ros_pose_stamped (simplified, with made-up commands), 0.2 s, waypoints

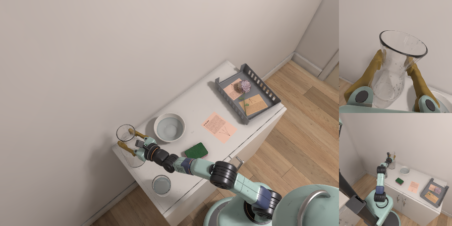R 584 227 1015, 94 28 -21, 27 -96 -8, 53. Camera 137 300 1965, 39 -26 -88, -64 -77 -6
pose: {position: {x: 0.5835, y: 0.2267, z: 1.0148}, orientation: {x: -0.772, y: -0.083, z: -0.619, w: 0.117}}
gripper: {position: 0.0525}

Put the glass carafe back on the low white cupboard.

pose: {position: {x: 0.5844, y: 0.2306, z: 1.0036}, orientation: {x: -0.770, y: -0.098, z: -0.623, w: 0.099}}
gripper: {position: 0.0433}
